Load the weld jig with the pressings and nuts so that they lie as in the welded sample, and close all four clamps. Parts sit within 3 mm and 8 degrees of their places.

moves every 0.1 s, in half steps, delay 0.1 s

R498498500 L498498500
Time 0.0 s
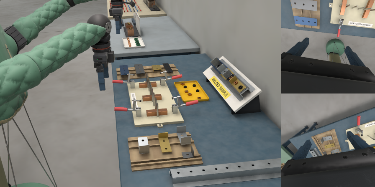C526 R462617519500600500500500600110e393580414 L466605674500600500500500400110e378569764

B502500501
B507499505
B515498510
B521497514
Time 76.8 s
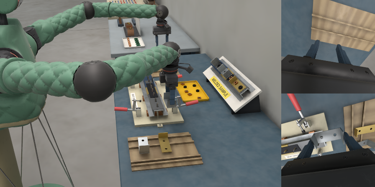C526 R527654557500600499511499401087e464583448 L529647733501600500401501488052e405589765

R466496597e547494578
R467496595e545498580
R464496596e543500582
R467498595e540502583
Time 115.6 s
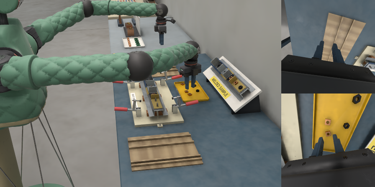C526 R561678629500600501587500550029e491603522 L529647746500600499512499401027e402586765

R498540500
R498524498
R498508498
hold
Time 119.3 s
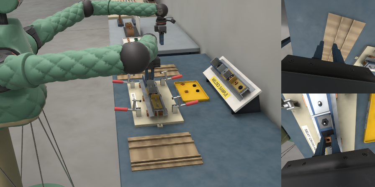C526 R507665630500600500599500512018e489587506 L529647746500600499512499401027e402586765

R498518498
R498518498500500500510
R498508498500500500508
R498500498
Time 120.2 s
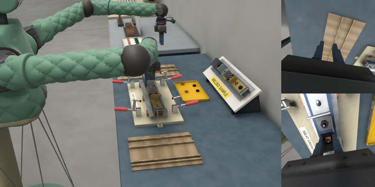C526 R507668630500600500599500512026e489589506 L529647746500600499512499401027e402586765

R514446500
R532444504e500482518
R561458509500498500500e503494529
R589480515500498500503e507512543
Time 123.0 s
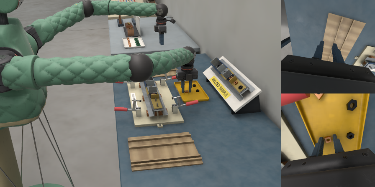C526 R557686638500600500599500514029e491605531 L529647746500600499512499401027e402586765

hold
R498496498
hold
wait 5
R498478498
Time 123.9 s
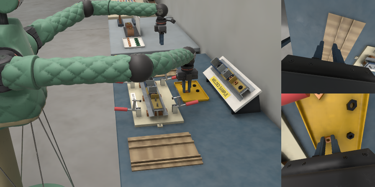C526 R557686638500600500599500514018e491606531 L529647746500600499512499401027e402586765

R498458498
R496430498
R496414498
R496398500500502500500
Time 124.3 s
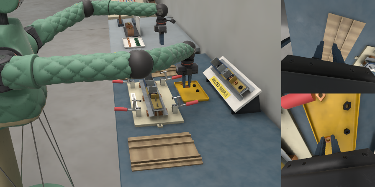C526 R557673638500600500599500514018e491599529 L529647746500600499512499401027e402586765

R490394501e495454522
R473398505
R453412508
R428436514
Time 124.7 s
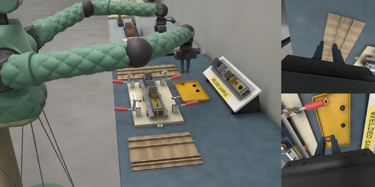C526 R552653640500600500599499514018e490587528 L529647746500600499512499401027e402586765

R409458519500502500500
R399482522
R396492524
R394498524
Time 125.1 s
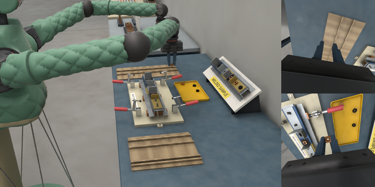C526 R535647644501600500599499513018e489582525 L529647746500600499512499401027e402586765

R392500525
R396506524e500498520
R401516522
R426538515500502502500
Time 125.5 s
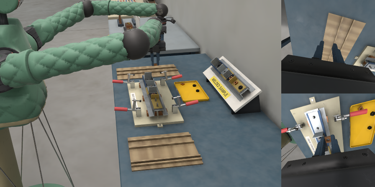C526 R510649650501600500599499513018e489579525 L529647746500600499512499401027e402586765

R453562508
R482560502
R494546499
R496520498
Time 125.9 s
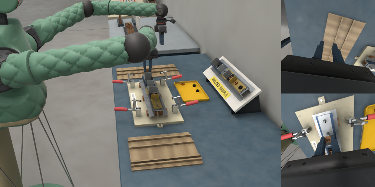C526 R504661652500600500599500512018e490585527 L529647746500600499512499401027e403586765

R496502498
hold
hold
R500504498502500498500
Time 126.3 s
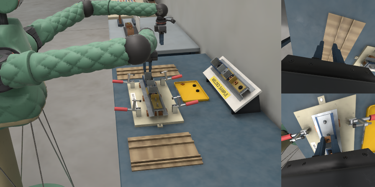C526 R504662652500600500599500512018e490586527 L529647746500600499512499401027e402586765

R500512500502502498500
R498516500502502498500
R498516498
R498518496
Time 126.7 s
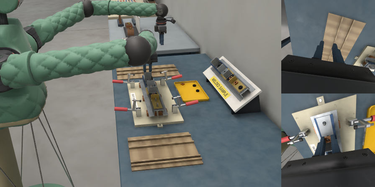C526 R504666652501600501599499511018e490588527 L529647746500600499512499401027e402586765

R498518498500500500510
R498510500500500500508
hold
hold
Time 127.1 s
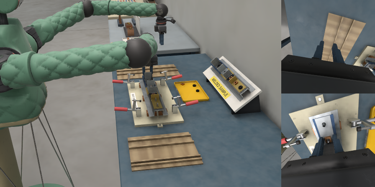C526 R504669652501600501599499511026e490589527 L529647746500600499512499401027e402586765

hold
hold
hold
R498498498
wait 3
R498480498
R498460498500502500500
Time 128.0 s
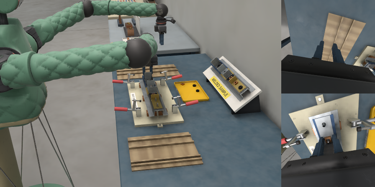C526 R504669652501600501599499511026e491589527 L529647746500600499512499401027e402586765

R502436496500510500500
R509426495500518500500
R533434492500528500500
R560450487500534500500e497484510
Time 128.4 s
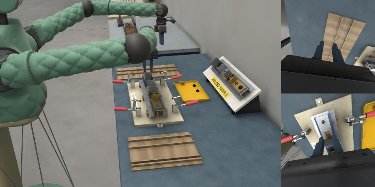C526 R505657652501600501600499504026e490584526 L529647746500600499512499401027e402586765

R583474484500536502500e499498512
R597486481500536500503
R599494480500534500500
R599494480500534500500
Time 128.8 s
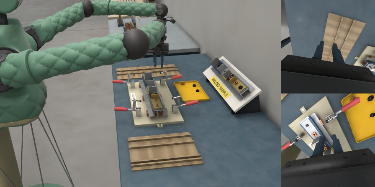C526 R522651649500600501597500478029e489581526 L529647746500600499512499401027e403586765

R601496480500534498500
R597498481500534498500
R601498480500536498500
R601498480500534500500
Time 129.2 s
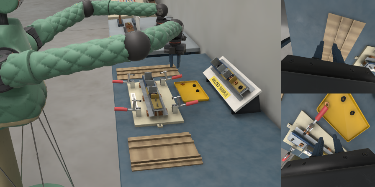C526 R547651645500600500587500451029e490584531 L529647746500600499512499401027e402586765

R599504480500536500500
R589514482498536498500
R570532486498536498500
R552552488500536498500
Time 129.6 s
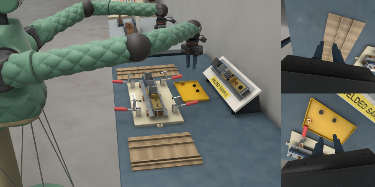C526 R568653641499600500571500429029e490589541 L529647746500600499512499401027e402586765

R529570491500534498500
R509578495500530498500
R498566498500520498500
R496546498500512498500
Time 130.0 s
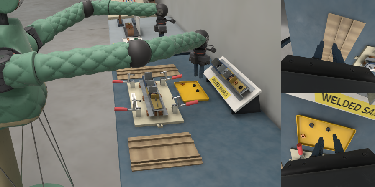C526 R574669640500600500552500414029e490598543 L529647746500600499512499401027e402586765

R496518498500506498500
R496502498
hold
R498498498500500500500
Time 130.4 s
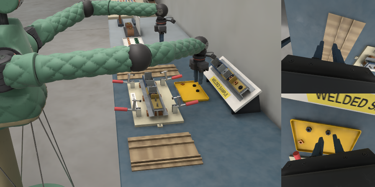C526 R573673640500600500548500412029e490599543 L529647746500600499512499401027e402586765

R498498498
R496500498
R496512498
R496526498500502500500
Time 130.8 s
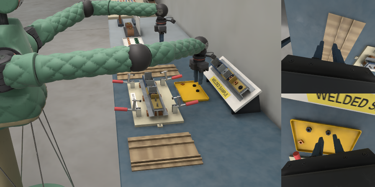C526 R573673640500600500548500412029e490599543 L529647746500600499512499401027e402586765

R498542498
R498548498
R496542498
R496524498500500500500e494526538
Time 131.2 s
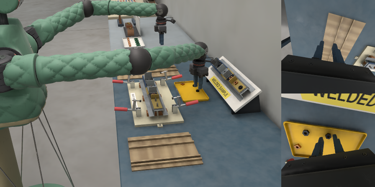C526 R573683640500600500548500412029e490605545 L529647746500600499512499401027e402586765

R498508496
hold
hold
R496498498500500500471
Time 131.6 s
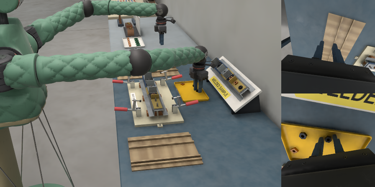C526 R573686640500600499548500412029e490605545 L529647746500600499512499401027e402585765

hold
hold
R498496498
hold
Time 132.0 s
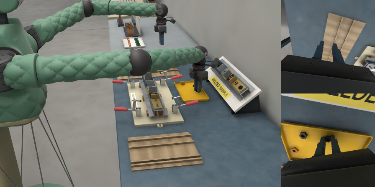C526 R573686640500600499548500412018e490605546 L529647746500600499512499401027e402585765

hold
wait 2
R498478498
R498458498500498500500
R496430498500492500500
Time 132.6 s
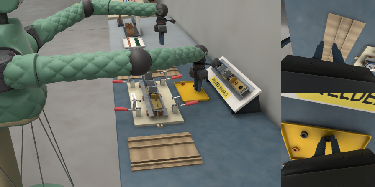C526 R573683640500600499548500412018e490604545 L529647746500600499512499401027e402585765

R492408497500486500500
R478396501500480500500
R459404509500476500500
R433428520500474500500
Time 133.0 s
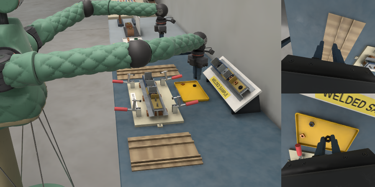C526 R570665641500600499558499419018e490595542 L529647746500600499512499401027e402585765

R412454526500474500500
R398478530500476502500
R396492532500478502500
R392498531500478502500
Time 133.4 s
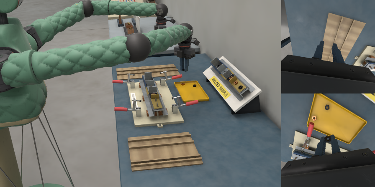C526 R552656647501600499572499431018e490586536 L529647746500600499512499401027e402585765

R394498532502480502500
R396498532502480502500e498500516
R391498533500478500500
R396496532500480500500
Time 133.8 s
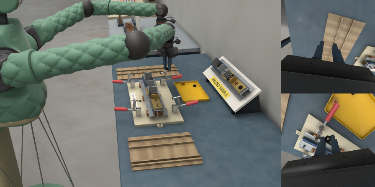C526 R526657655501600499583499445018e489582534 L529647746500600499512499401027e402586765

R394498532500480502500
R398502530500480502500
R410508526500480500500
R444522515500486500500
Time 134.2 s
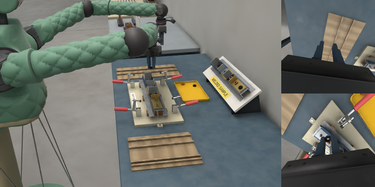C526 R507657661500600499590499456018e489581537 L529647746500600499512499401027e402586765

R477530503
R496522498
hold
hold
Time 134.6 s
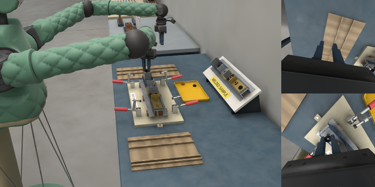C526 R503663663500600499592500460017e489584539 L529647746500600499512499401027e403586765

hold
R498502498
R498510498502500500500
R498516498
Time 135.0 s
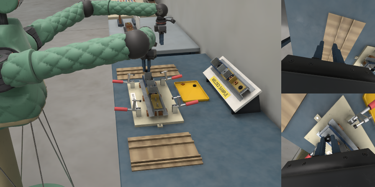C526 R503664663500600500592500460017e489585538 L529647746500600499512499401027e402586765

R498516498
R498516498
R498516500500500498510
R498510500500500498509
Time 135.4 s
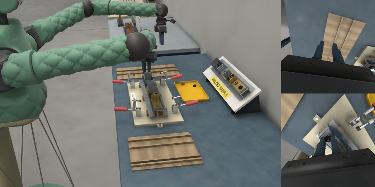C526 R503668663501600500592499460017e490587539 L529647746500600499512499401027e402586765

hold
hold
hold
hold
R498480496
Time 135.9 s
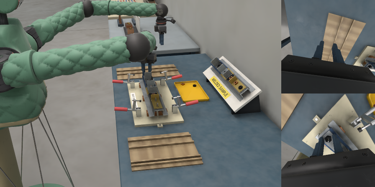C526 R503668663501600500592499460026e490587539 L529647746500600499512499401027e402586765

R498462496
R506440497500504500500
R519428496500508500500
R551440494500512500500e496486514
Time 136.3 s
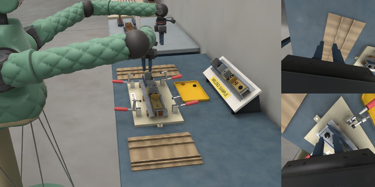C526 R505658663501600500590499457026e489582538 L529647746500600499512499401027e402586765

R584466492500516500500e498502518
R600486490500516500500e501520526
R602494488500516500500e501526528
R600498490502514500500e500526534
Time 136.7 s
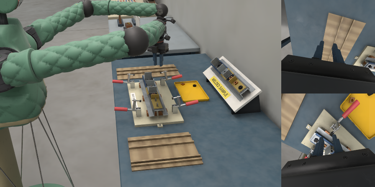C526 R522654661500600500586500448026e489581539 L529647746500600499512499401027e403586765

R600496488500514500500
R600496488500514498500
R600496490500514498503
R600500490500514498500
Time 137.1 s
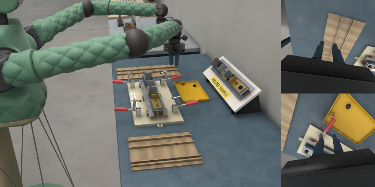C526 R544653659500600500580500440026e488584544 L529647746500600499512499401027e402586765

R600504488500516498500
R594522489500516498500
R580540489500516498500
R549562492500516498500
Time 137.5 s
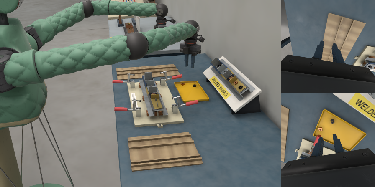C526 R566657658499600500572501431029e487590555 L529647746500600499512499401027e402586765

R521574494500514498500
R502564496500510498500
R496542498500506498500
R496520498
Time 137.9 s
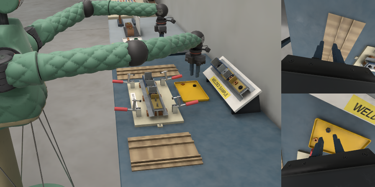C526 R571672657500600500565500424029e487601561 L529647746500600499512499401027e402586765

R496504498
R496496498500500498500
hold
hold
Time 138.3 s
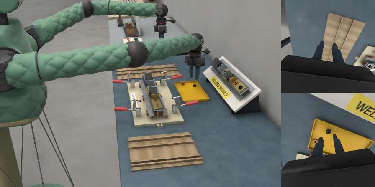C526 R570673657500600500565500424029e487601560 L529647746500600499512499401027e402586765

R498512496500498500500
R499528494500494500500
R499544494500494500500
R498548496500496500500
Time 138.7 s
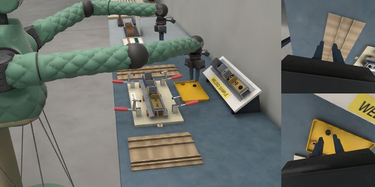C526 R571679657500600500567500426029e487605561 L529647746500600499512499401027e402586765

R496542498
R496522496
R496508496
hold
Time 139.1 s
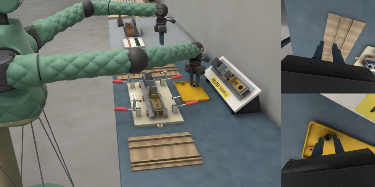C526 R571685657500600500568500427029e487608562 L529647746500600499512499401027e402586765

hold
R496496498500500500471
hold
hold
hold
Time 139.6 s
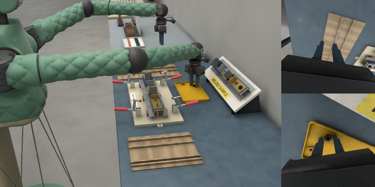C526 R571686657500600500568500427018e487609562 L529647746500600499512499401027e402586765

hold
R498496496
hold
hold
hold
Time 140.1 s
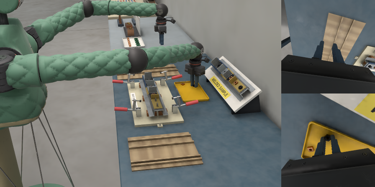C526 R571686657500600500568500427017e487609562 L529647746500600499512499401027e402586765

R496480498
R496458496500498500500
R493432491500496500500
R488414482500492500500
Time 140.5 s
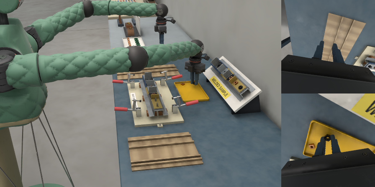C526 R571678656500600499569500428017e487604560 L529647746500600499512499401027e402586765

R473418458502488500500
R456438432502488500500
R448460413500488500500
R443476407500488502500e508478400
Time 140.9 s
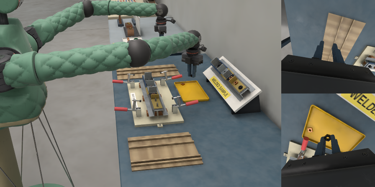C526 R563665644501600500575499434017e490593538 L529647746500600499512499401027e402586765

R441490406500490502500
R441492406500490502500
R440492408500490502500
R440492408500490502500
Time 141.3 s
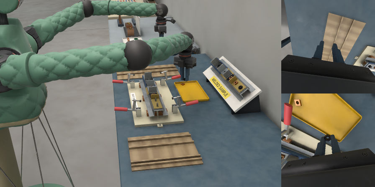C526 R550663624501600500580499440017e490587512 L529647746500600499512499401027e402586765

R441492406500490502500
R441492404500488502500
R441492404500488502500
R441494406500490502500e477496419
